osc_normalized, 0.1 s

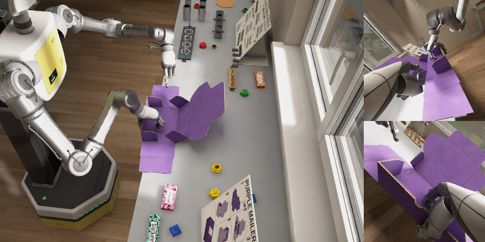R 534 -36 802, -9 -2 -100, 96 25 -9, 59, tips 12 12 134, 25 88 135, 6 88 135, -11 83 132. L 584 246 853, 9 -30 -95, -28 91 -31, 0, tips 27 -85 102, 31 -119 131, 5 -43 70, -10 -40 64. Base. Camera 785 -1111 2056, -6 67 -74, 99 11 2

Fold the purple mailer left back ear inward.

[0.000, 0.000, 0.000, 0.000, 0.000, 0.000, -0.13, 0.000, 0.000, 0.000, 0.000, 0.000, 0.000, 0.000, 0.000, 0.000, 0.000, 0.000, 0.000, -0.052, -0.007, 0.084, 0.047, 0.017, 0.062, 1.00, 0.000, 0.000, 0.000, 0.000, 0.000, 0.000, 0.000, 0.000, 0.000, 0.000, 0.000, 0.000, 0.000, 0.000, 0.000]
